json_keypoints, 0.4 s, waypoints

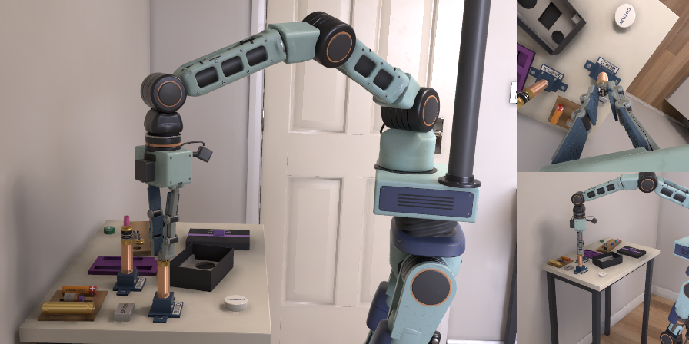R 473 489 128, 0 0 -100, -85 53 0, 18. Base. Camera 104 1507 498, 18 -96 -21, -98 -20 3
{"arm": {"points": [472.8, 488.7, 248.5, 489.1, 478.6, 128.5, 456.8, 498.9, 128.5]}, "base": [0.0, 0.0, 0.000]}

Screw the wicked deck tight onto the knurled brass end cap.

{"arm": {"points": [472.7, 488.7, 247.5, 493.5, 475.2, 127.6, 452.3, 502.3, 127.5]}, "base": [-0.3, 0.1, 0.000]}
